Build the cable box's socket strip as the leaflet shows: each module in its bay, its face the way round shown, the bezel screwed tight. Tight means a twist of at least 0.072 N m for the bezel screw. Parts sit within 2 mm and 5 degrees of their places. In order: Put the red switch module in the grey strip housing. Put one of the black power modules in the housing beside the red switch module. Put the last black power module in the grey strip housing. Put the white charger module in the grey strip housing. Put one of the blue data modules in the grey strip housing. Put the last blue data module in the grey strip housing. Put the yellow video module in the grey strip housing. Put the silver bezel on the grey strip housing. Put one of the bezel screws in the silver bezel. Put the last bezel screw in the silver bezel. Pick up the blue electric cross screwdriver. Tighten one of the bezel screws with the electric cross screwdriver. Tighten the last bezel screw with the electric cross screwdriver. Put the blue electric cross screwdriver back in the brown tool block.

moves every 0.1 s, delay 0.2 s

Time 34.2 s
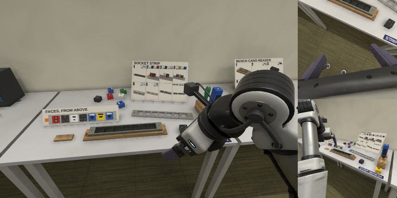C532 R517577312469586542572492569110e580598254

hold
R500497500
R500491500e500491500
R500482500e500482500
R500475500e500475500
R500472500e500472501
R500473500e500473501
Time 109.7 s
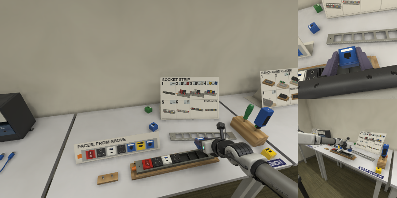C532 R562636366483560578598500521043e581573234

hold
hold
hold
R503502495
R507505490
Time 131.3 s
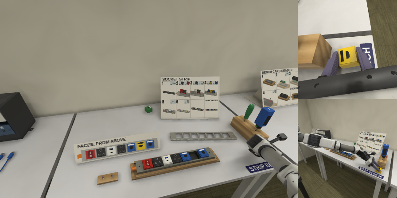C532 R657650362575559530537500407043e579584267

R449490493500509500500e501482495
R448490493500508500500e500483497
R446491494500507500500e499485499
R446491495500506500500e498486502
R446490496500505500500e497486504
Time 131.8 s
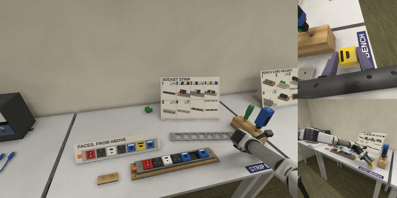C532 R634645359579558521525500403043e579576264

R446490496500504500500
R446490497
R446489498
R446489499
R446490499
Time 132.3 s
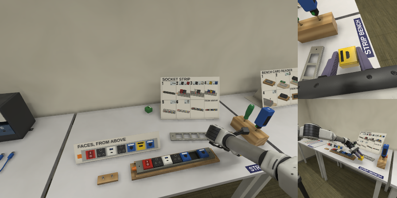C532 R607640357580558517520500402043e578570266

R446491499
R445492499e492495520
R445494499e491496522
R445497498e489501526
R445500497e488503527
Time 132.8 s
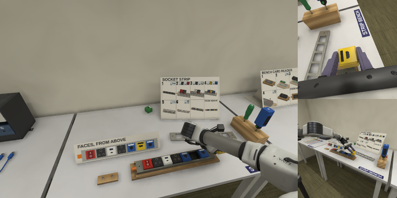C532 R580636357580558517520500402043e575568274

R445502497e482492532
R445506496e478490535
R448508496e475488536
R458509495e478495530
R469506496
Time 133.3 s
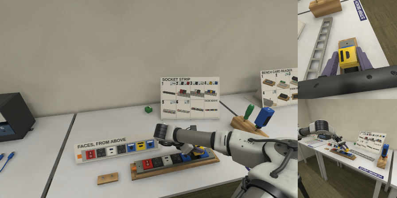C532 R553637355580558517520500402043e566565290

R484504498
R494501500
hold
hold
R510503502
R519505504499500500500
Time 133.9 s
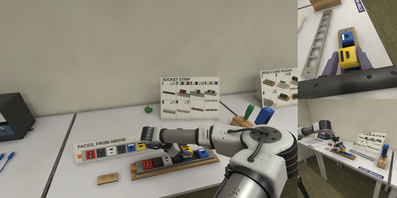C532 R544639355580558516520500402043e562565295

R524506505
R521504504
R518504503
R514504503
R508509502
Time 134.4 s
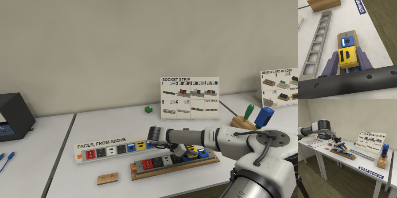C532 R553641356580559515520499402043e565565291

R503512500
R500510500
hold
hold
hold
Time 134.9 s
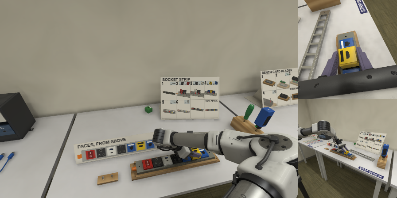C532 R556646357580558516520499402043e566567291

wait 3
R499501500
R499503500
R500505500
R500506500
R500507500
R500500500
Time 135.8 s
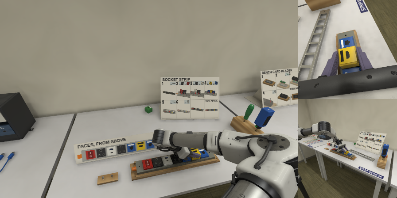C532 R556647357580558516520500402043e566568292

hold
hold
hold
hold
hold
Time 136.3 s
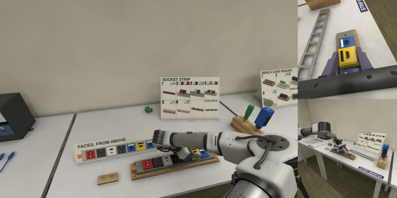C532 R556647357580559516520499402043e566568292

hold
R500499500500499500500
hold
R500501500
R500504500
R500506500
R500506500
R500506500
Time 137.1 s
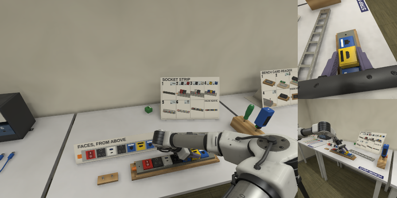C532 R556648357579559516521499402043e566569292

R500506500
R500506500
R500505500
hold
hold
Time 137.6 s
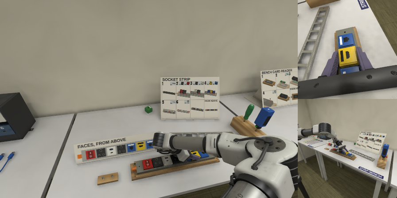C532 R556651357579559516521499402043e566571293

R500500500500500501500
hold
hold
hold
hold
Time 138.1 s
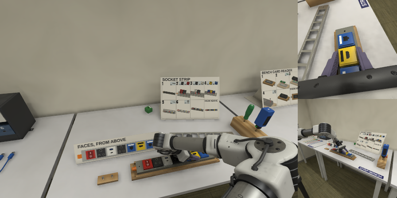C532 R556651357579559516521500402043e566571292

hold
hold
hold
R500500499500500500515
hold
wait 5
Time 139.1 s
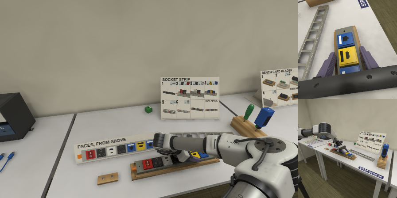C532 R556651357579559516521500402058e566571292

hold
R500488501
R501477503500501500524
R509474516500506499500
R517481529500511498500
R523490540500512498500
R526498542500510499500
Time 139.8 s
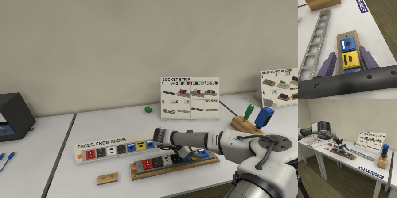C532 R558643361580559512516500401058e564568294

R528504543500507499500
R529507543500505499500
R529509543
R528509542
R524508534
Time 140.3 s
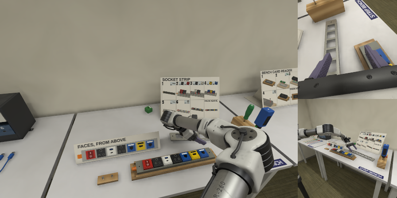C532 R572643382582557500500499400082e555575306

R518506525
R510503513
R504501505
hold
hold
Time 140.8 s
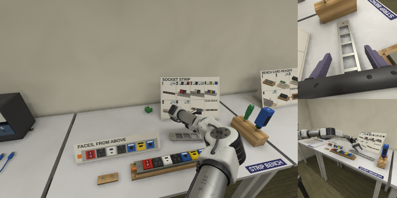C532 R581646395582557500501499400082e550581311

hold
R500511501
R501522502501499500500
R500528502
R500524501
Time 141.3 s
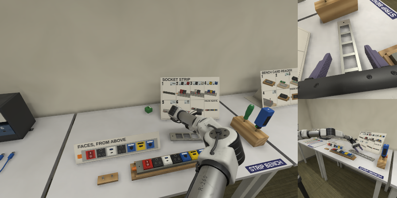C532 R582650395582557501501500400082e550583312

R500520500
R500516500
R500509500
R500503500
hold
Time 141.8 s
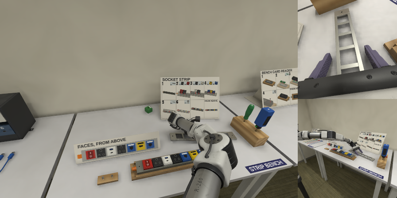C532 R582659395582557502502500400082e548589313

R499500500500500500460
R499500500500500500460
R500500500500500500460
hold
R500500500500500500460
R500500500500500500460
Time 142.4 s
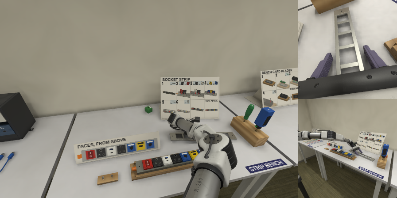C532 R582659395582557502502500400063e548589313

R500500500500500500490
R500500500500500500490
R500500500500500500490
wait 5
R500491500
R500480500
R500467499
R499460496500499500500
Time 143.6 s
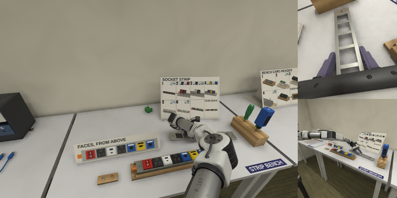C532 R582656395582557502502500400058e549587312

R497459492500496500500
R493462489500495500500
R491470490500495500500
R491478494500497500500
R494489498500498500500
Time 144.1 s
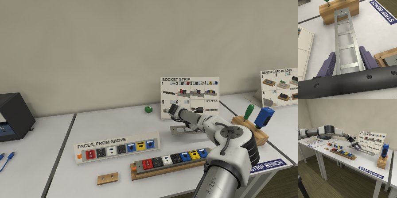C532 R579638392582557507508500400058e555573306

hold
R499499500
hold
hold
B498502500
B492508500
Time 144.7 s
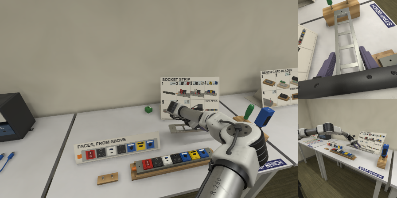C532 R578635391581557509510500401058e556571305

B482517500
B473526501
B466533501
B461537501
B460539501
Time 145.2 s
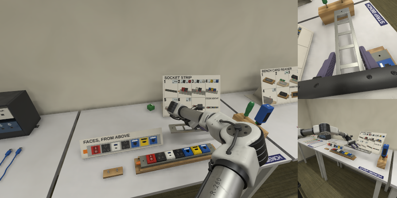C532 R577635391581557509510500401058e556571305

B461538501
B465534501
B471528500
B480520500
B489510500
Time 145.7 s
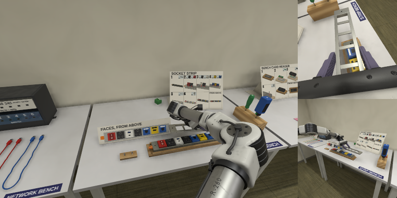C532 R578635391582557509510501401058e556571305

hold
R501501501
hold
hold
hold
